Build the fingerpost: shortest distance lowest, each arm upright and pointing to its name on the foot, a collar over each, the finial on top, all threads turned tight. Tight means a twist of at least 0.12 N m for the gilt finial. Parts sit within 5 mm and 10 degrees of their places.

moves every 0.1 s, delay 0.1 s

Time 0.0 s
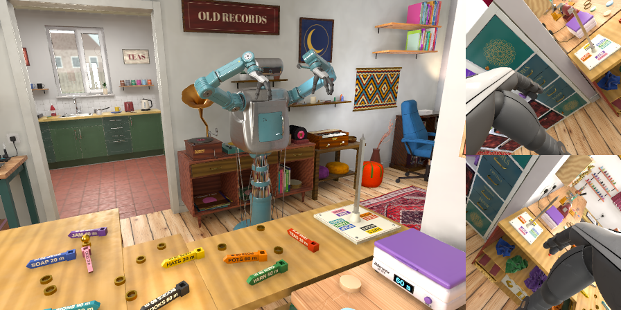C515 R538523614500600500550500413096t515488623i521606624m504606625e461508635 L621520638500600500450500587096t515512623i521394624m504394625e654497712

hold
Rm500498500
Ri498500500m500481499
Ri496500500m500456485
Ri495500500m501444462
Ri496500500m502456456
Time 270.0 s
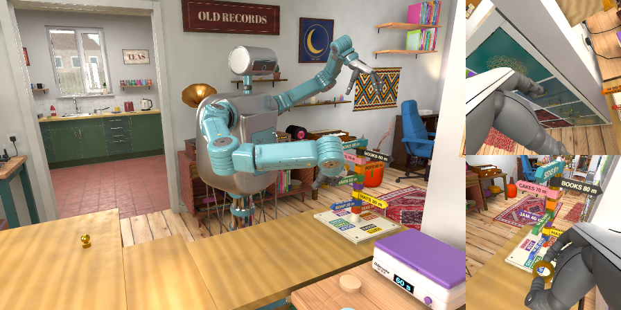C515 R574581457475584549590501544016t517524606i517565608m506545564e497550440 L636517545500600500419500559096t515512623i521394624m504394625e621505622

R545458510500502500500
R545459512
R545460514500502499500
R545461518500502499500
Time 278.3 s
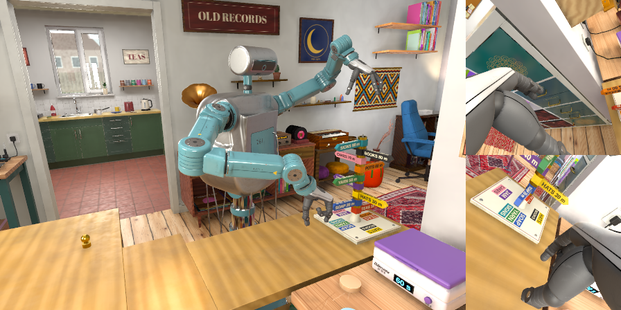C515 R560614445499600504597500525034t515513625i515580626m506544575e468552439 L636517545500600500419500559096t515512623i521394624m504394625e621505622

R486515493496500499500
R494507497
hold
hold
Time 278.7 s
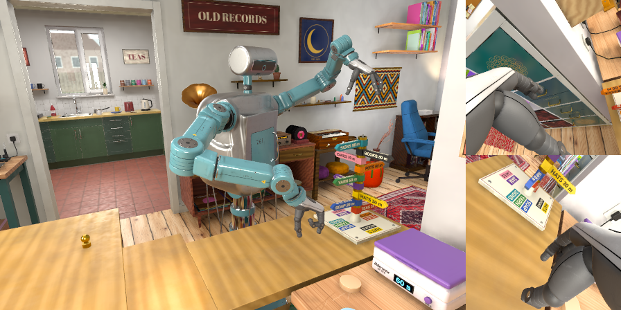C515 R556618443500600500597500525034t515513625i515580626m506544575e465552440 L636517545500600500419500559096t515512623i521394624m504394625e621505622

hold
B498498497
B493494490
B486487479
B479480467
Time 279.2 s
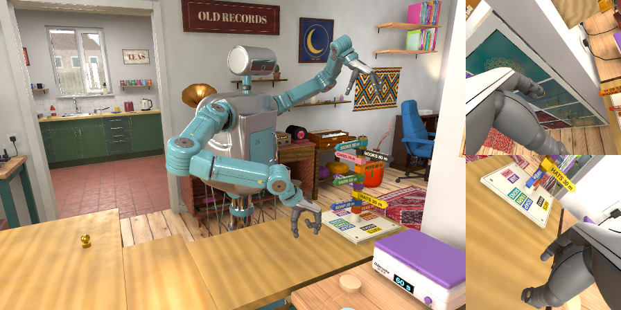C515 R549618442500600500598500522034t515513625i515580626m506544575e457552441 L632517540500600500421500561096t515512623i521394624m504394625e618505618

B472474456
B466469448
B461465440
B456462434
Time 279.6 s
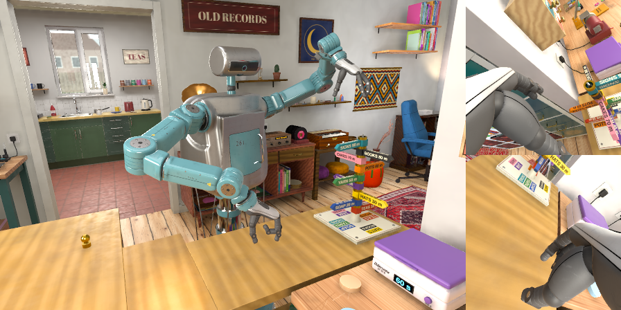C515 R509618435500600500600500507034t515513625i515580626m506544575e418552449 L606517519500600500432500573096t515512623i521394624m504394625e605505599

B452460429
B450458425
B450457423
B450457424
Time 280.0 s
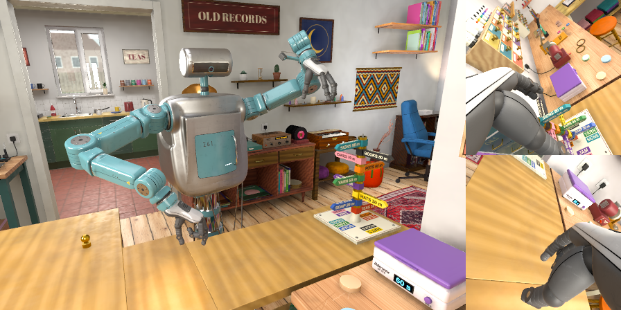C515 R449618437500600500599500484034t515513625i515580626m506544575e364552472 L563517497500600500450500587096t515512623i521394624m504394625e581505575

B451458426
B453460430
B457463435
B461467441
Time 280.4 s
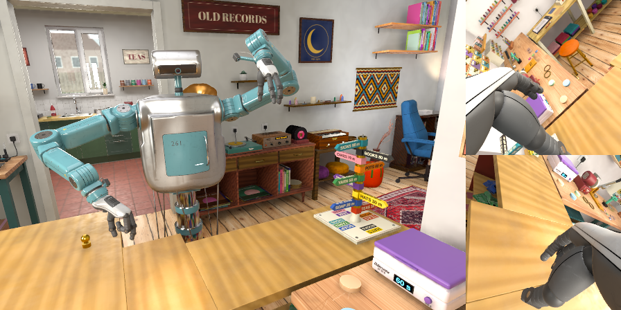C515 R395618452501600500593499463034t515513625i515580626m506544575e319552504 L519516486500600500470500595096t515512623i521394624m504394625e553505558

B467471449
B474476459
B481482469
B487488480
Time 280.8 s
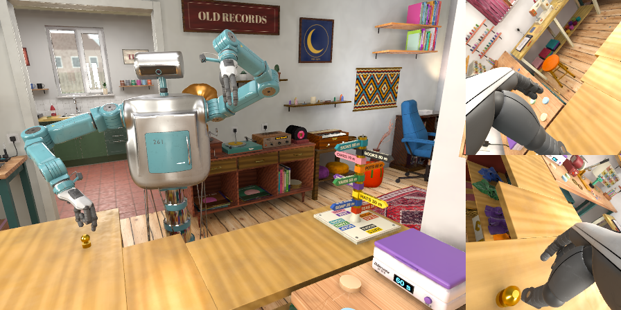C515 R364618467501600500587499451034t515513625i515580626m506544575e296552529 L491516484500600500483500599096t515512623i521394624m504394625e535505550

B494495491
hold
hold
hold
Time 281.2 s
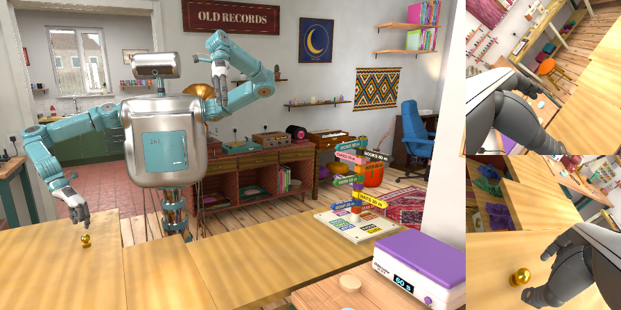C515 R361618469500600500586500449034t515513625i515580626m506544575e294552532 L489517484500600500485500599096t515512623i521394624m504394625e533505550

hold
hold
hold
hold
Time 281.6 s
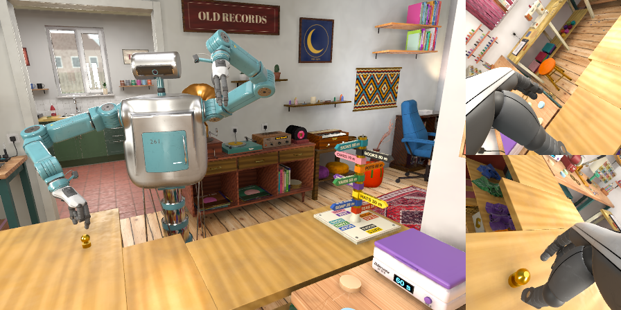C515 R361618469500600500586500449034t515513625i515580626m506544575e294552532 L489517484500600500485500599096t515512623i521394624m504394625e533505550

R502505499
R504511498t500504500i500495500m500500499
R505519497t500502500i500498500
R504524497t500503500i500497500
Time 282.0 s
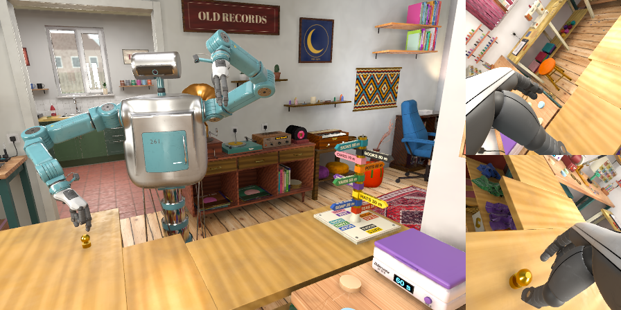C515 R362622468500600500586500449030t515515625i515577626m506544574e296554530 L489517484500600500485500599096t515512623i521394624m504394625e533505550

R503524499t500508499i500493499m500500498
R501519500t500505500i500495500m500500501
R500513500t500504500i500495500m500500501
R500508499t500503500i500496500
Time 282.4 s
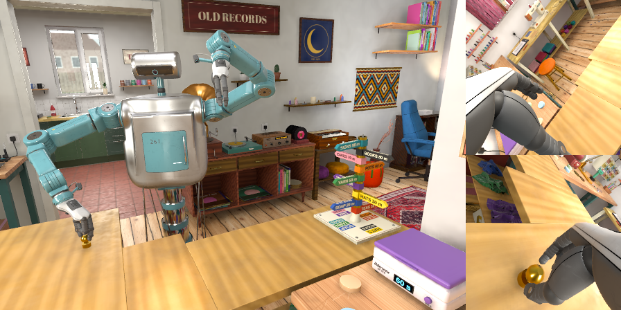C515 R363630468500600500586500449023t516521624i515572625m506544574e298558529 L489517484500600500485500599096t515512623i521394624m504394625e533505550

Rt500504500i500495500
R500501500t500504500i500495500
Rt500504500i500496500
Rt500504500i500495500
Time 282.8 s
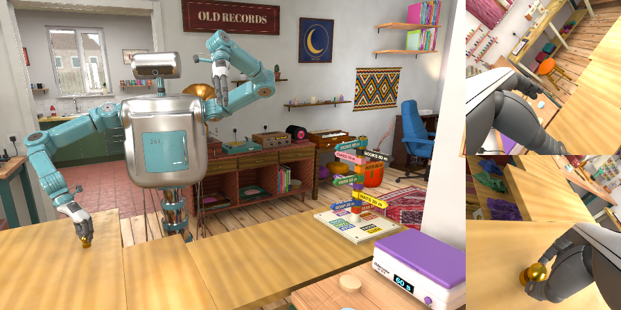C515 R363631468500600500586500449015t516525625i515567626m506544574e298558529 L489517484500600500485500599096t515512623i521394624m504394625e533505550

Rt500505500i500495500
Rt500503499i500497499
R500499500t500508498i501493498m500500498
R500492500t501512496i502488496m500500497
R500482500t501513497
R501466499500499500500i502487496m500500497
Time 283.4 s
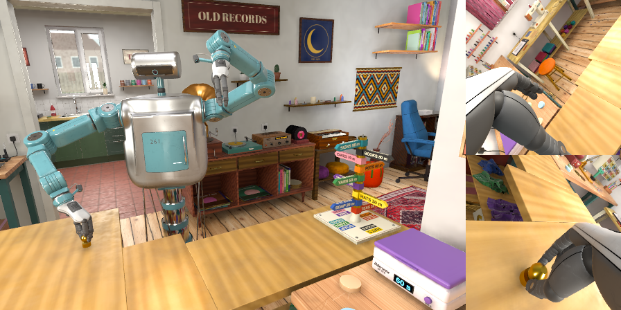C515 R363629468500600500586500449013t516527624i516565625m506544572e297557529 L489517484500600500485500599096t515512623i521394624m504394625e533505550

R504452497500497500500m500500497
R511443493501494500500m500500497
R517441490501491500500t501513497m500500497
R521442487500488500500e512485477
